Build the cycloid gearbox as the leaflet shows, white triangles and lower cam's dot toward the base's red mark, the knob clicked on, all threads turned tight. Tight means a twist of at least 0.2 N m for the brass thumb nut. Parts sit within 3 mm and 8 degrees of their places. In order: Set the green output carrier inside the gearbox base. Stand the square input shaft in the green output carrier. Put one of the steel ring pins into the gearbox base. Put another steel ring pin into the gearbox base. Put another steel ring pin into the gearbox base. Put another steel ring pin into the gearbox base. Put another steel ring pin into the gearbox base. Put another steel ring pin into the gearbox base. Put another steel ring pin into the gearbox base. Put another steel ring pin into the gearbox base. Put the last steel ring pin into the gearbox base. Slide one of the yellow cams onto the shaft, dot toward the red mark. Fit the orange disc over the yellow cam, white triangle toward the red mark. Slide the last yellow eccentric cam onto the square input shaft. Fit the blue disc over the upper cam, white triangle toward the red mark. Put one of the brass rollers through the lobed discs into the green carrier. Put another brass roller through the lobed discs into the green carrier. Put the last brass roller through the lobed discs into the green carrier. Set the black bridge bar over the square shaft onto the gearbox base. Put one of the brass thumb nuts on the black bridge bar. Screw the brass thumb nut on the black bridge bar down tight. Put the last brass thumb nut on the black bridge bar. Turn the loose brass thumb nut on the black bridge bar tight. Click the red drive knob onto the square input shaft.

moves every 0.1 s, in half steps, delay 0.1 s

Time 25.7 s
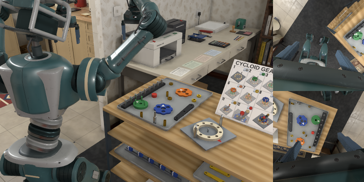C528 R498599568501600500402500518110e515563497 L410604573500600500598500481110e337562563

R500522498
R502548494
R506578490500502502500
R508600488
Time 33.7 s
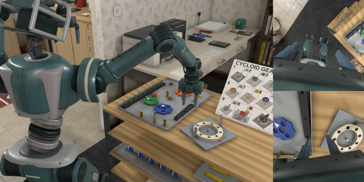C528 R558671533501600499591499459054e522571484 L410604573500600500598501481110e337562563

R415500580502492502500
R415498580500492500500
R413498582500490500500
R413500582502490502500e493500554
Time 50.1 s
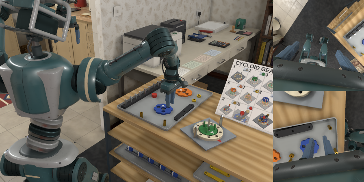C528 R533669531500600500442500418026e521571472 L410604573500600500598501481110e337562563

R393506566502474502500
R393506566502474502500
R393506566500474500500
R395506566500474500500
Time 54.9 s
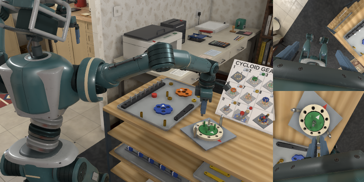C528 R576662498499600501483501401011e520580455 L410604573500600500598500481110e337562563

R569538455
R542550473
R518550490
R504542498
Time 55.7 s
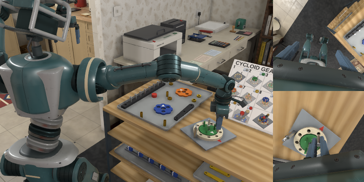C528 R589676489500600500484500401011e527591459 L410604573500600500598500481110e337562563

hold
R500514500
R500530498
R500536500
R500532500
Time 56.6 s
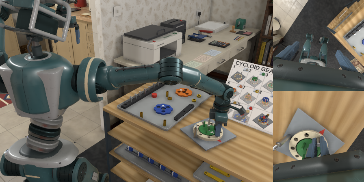C528 R589686489500600500483500401011e529595461 L410604573500600500598500481110e337562563

hold
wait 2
R500502500500500500510
hold
hold
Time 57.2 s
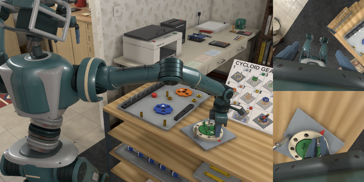C528 R589686489500600500483500401019e529596461 L410604573500600500598500481110e337562563

hold
R500488500
R500466500
R496444502
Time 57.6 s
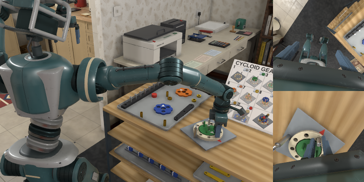C528 R589684489500600500483500401021e529594460 L410604573500600500598500481110e337562563

R492430506
R476430522500500500505
R447440543500498500500
R425462561500496500500e474460488
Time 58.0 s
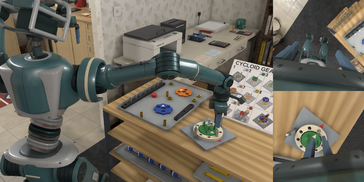C528 R586671491500600500484500401021e525587458 L410604573500600500598501481110e337562563

R409484574500496502500
R403500580500496502500
R399506582500494502500
R399508580502494500500
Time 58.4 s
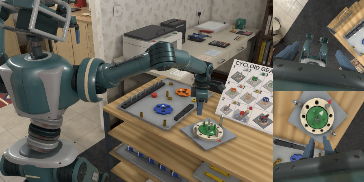C528 R567666507500600499487500401026e521579458 L410604573500600500598501481110e337562563

R401508580502496500500
R399508582502496502500e513502528
R399508582500494502500
R401508582500494502500
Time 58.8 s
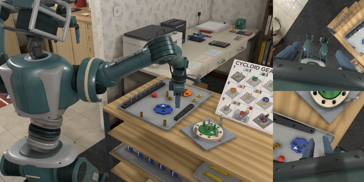C528 R542668527501600500491500400026e523577466 L410604573500600500598501481110e337562563

R399508582502496502500
R405506576502496502500
R415506568
R423506563500496500500e521526570
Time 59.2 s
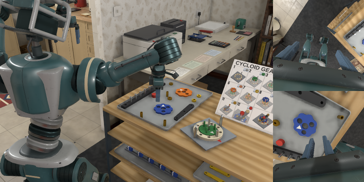C528 R520669544500600500495500400026e530584479 L410604573500600500598501481110e337562563

R425504563e498490588
R425504565502498500500e478464600
R421506567502496502500e468462605
R421510569502496502500e462470607
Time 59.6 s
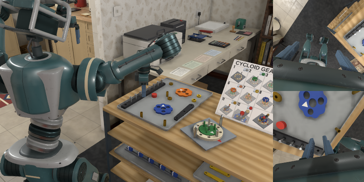C528 R503671558501600500498500400026e526579500 L410604573500600500598501481110e337562563

R431518561502496502500
R453524539
R476520522
R492510510
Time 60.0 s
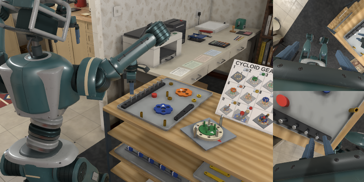C528 R489675569500600500501500400026e520577516 L410604573500600500598501481110e337562563

hold
hold
hold
hold
R502520500
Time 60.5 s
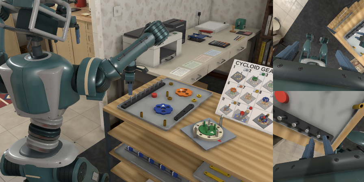C528 R489676569500600500500500400026e520577516 L410604573500600500598500481110e337562563

R502540500
R502548500
R502542500
R500530500
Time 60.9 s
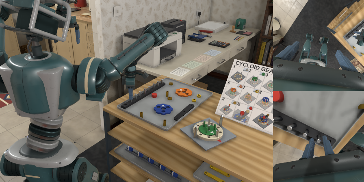C528 R489684569500600500500500400026e519579520 L410604573500600500598500481110e337562563

R500520500500500498474
R500510500
R500502500500500500500
hold
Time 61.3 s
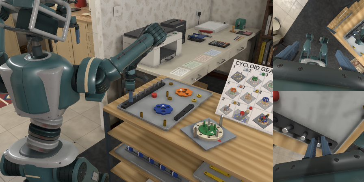C528 R489688569500600500500500400012e518581524 L410604573500600500598500481110e337562563

hold
hold
R500496500
R500478500
R504458498
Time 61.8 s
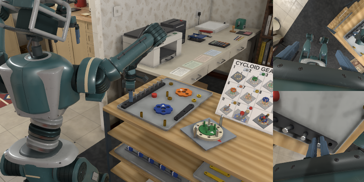C528 R489687569500600500501500400011e519581523 L410604573500600500598500481110e337562563

R522448484
R547448465e535498417
R577458445
R597470434
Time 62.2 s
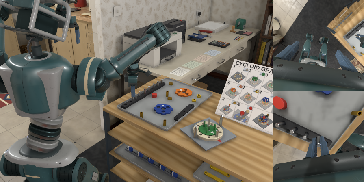C528 R497675564500600501501501400011e526580504 L410604573500600500598500481110e337562563

R597480432
R593486434498498500500e512514400
R595488432e489484418
R603484428e479472426
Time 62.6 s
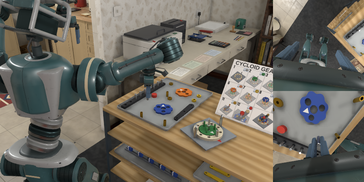C528 R515671551499600501501501400011e530585485 L410604573500600500598500481110e337562563

R609482426
R611482424
R611484424
R611482424
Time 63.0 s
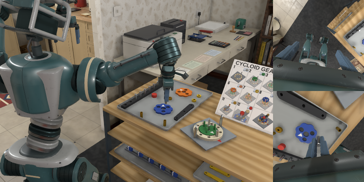C528 R541668533499600501501501400011e525579467 L410604573500600500598500481110e337562563

R611482424
R611482424
R609482424
R607482424
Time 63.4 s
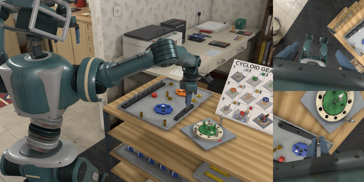C528 R566664517499600501501501400011e524580462 L410604573500600500598500481110e337562563

R605488428
R603498430
R587520440
R563544455
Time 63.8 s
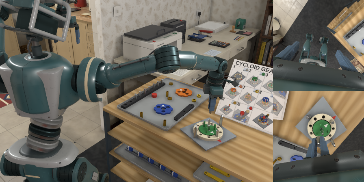C528 R586662503499600501501501400011e527586462 L410604573500600500598500481110e337562563

R536552475
R516548490
R504536498498500498500
R500526500
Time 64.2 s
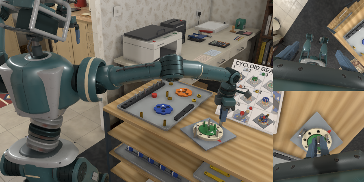C528 R595673496500600500501500400011e531595465 L410604573500600500598500481110e337562563

R500516500
hold
hold
R500514502
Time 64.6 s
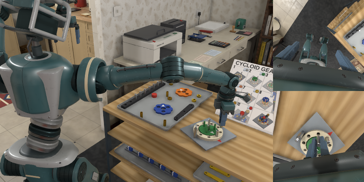C528 R595676496500600500501500400011e531596466 L410604573500600500598500481110e337562563

R502530502
R502534502
R500530500
R500526500
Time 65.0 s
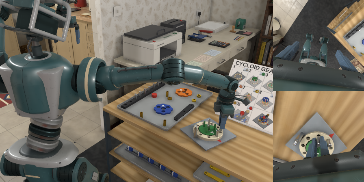C528 R595681496500600500501500400011e532599467 L410604573500600500598500481110e337562563

R500522500
R500512500
hold
hold
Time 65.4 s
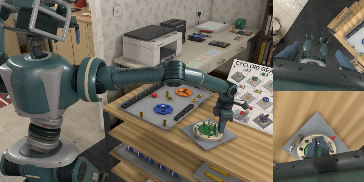C528 R595686496500600500501500400011e533601468 L410604573500600500598500481110e337562563

R500500500500500500510
R500500500500500500509
hold
hold
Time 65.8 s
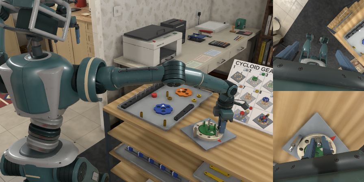C528 R595686496500600500501500400020e533601468 L410604573500600500598500481110e337562563

R500496500
R500478500
R500458502e492486488
R494440506
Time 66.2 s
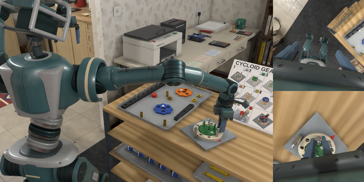C528 R595682496500600500501500400020e533600467 L410604573500600500598500481110e337562563

R484430512500498500506
R457438533500492500500
R433456557500490500500
R415478570500488500500
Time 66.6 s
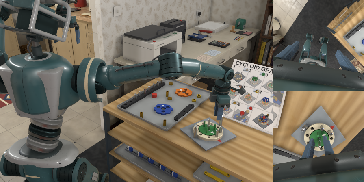C528 R586668504501600500506500400026e528589463 L410604573500600500598500481110e337562563

R405496578502486502500
R401504580502484502500
R401506580500484502500e500492510
R401506582500486502500e508504516
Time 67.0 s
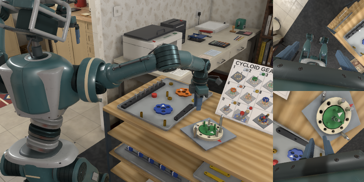C528 R567667519501600500516500401026e526584463 L410604573500600500598501481110e337562563

R401508582500486502500
R401506582502486502500
R403506580502486500500
R409506574500486500500
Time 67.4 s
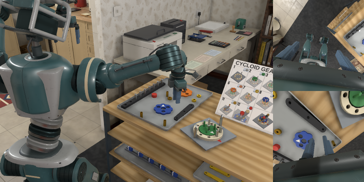C528 R542669540501600500528500404026e530588471 L410604573500600500598501481110e337562563

R415506566500486502500e531572539
R429504557500488502500e529586535
R449502543502492500500e517558532
R461502533502496500500e503502536
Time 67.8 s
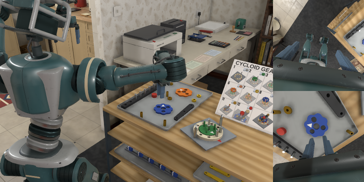C528 R527670552501600499536499407026e535602479 L410604573499600500598501481110e337562563

R463500533502496500500e495460542
R463500533502494502500e487440550
R451500543502492502500e479434568
R427502563500488500500
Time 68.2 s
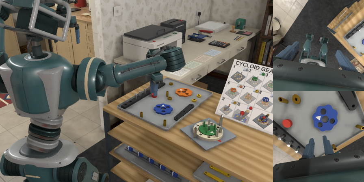C528 R518670560500600500541500409026e533590491 L410604573499600500598501481110e337562563

R411506574500486500500
R413510572502488500500
R429514559502490502500
R453522539502492502500
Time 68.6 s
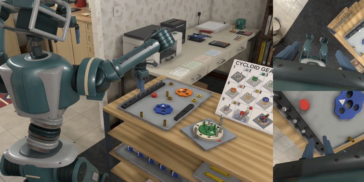C528 R499673575501600499549499413026e524582514 L410604573500600500598501481110e337562563

R478520522
R494510508
hold
hold
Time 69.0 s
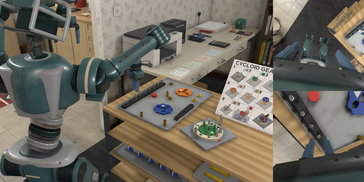C528 R496676578500600500551500414026e522582519 L410604573500600500598501481110e337562563

R500500500
R500508500
R500528500
R500542500
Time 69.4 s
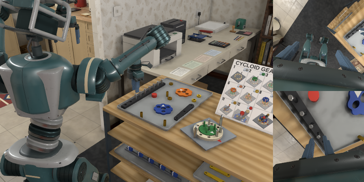C528 R496677578500600500551500414026e522582519 L410604573500600500598500481110e337562563

R500544500
R500538500
R500526500
R500516500500500500474
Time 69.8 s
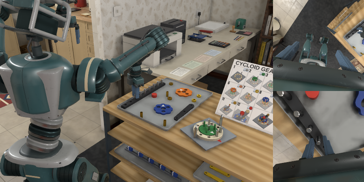C528 R496686577500600500551500414026e521585523 L410604573500600500598500481110e337562563

hold
hold
hold
hold
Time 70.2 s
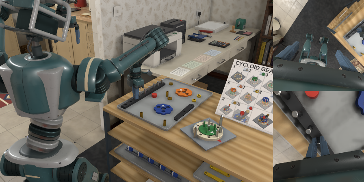C528 R496688578500600500551500414011e521586524 L410604573500600500598500481110e337562563

hold
R500490500
R500472500e506494484
R508462494
R524460482500498500500
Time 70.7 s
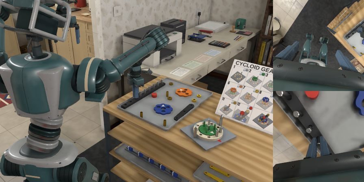C528 R496684577500600500551500414011e522585521 L410604573500600500598500481110e337562563

R547466465500496500500
R573476447500496500500
R591486436498496500500
R597492428498496500500
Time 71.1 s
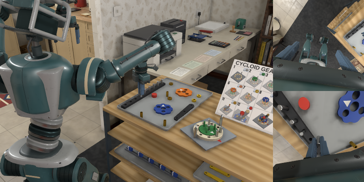C528 R506677570500600501552501415011e528585508 L410604573500600500598500481110e337562563

R587494436498496500500e532558397
R565498451498496500500e523568418
R551498463498496498500e515566438
R545498467e505538454
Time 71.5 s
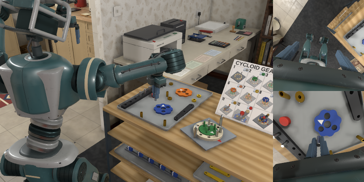C528 R525676557499600501555501416011e535598485 L410604573500600500598500481110e337562563

R549498465498496498500e493478468
R571496449e483436470
R591492436500496500500
R599492428500496500500
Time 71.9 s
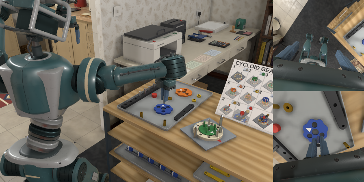C528 R539675546500600500557500418011e533593475 L410604573500600500598500481110e337562563

R599492426500496500500
R599492428500494498500
R599492428498494498500
R599494428498494500500
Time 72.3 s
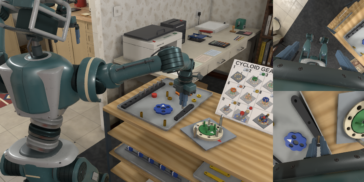C528 R559673532500600501560501420011e530588470 L410604573500600500598500481110e337562563

R599494428500494500500
R595494432500494498500
R591494434498496498500
R579494443498496500500
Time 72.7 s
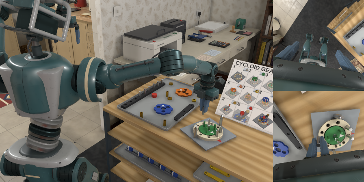C528 R583672514500600501564501423011e531592468 L410604573500600500598500481110e337562563

R561498455
R534510475500498498500
R514520490
R504522498
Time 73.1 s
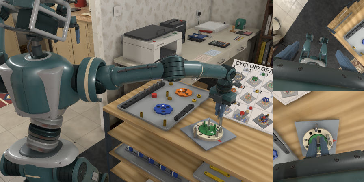C528 R595673506500600501565501424011e533597469 L410604573500600500598500481110e337562563

R502518500
R500510500
hold
hold
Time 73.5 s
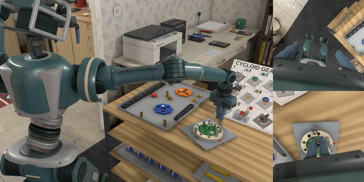C528 R595676506500600500565500424011e533598470 L410604573500600500598500481110e337562563

hold
R500516500
R500532500
R500538500
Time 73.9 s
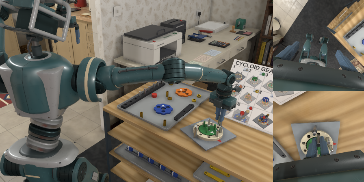C528 R595679506500600500565500424011e533600470 L410604573500600500598500481110e337562563

R500532500
R500526500
R500522500
R500512500
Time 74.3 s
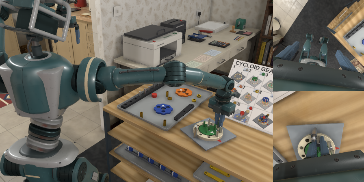C528 R595686506500600500565500424011e534603471 L410604573500600500598500481110e337562563

R500504502
hold
hold
R500502500500500500510
R500502500500500500509
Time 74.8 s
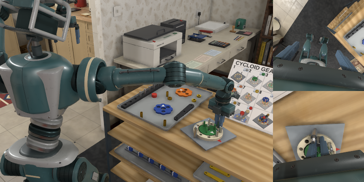C528 R595686506500600500565500424011e534603471 L410604573500600500598500481110e337562563

hold
hold
R500488500
R500468500
